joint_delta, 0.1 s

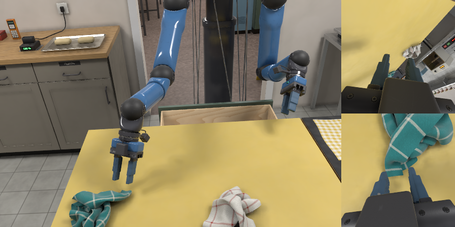R joints 15 46 58 -4 -70 7, 778 -418 853, 52 -21 -83, -38 -93 0, 39. L joints 10 -6 135 28 -80 94, 513 182 906, 75 -35 -56, 66 26 71, 33. Torso joints 561. Base. Camera 1492 -210 1547, -84 -4 -54, -1 100 -7

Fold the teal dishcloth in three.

R501527432499542502497 B500500500
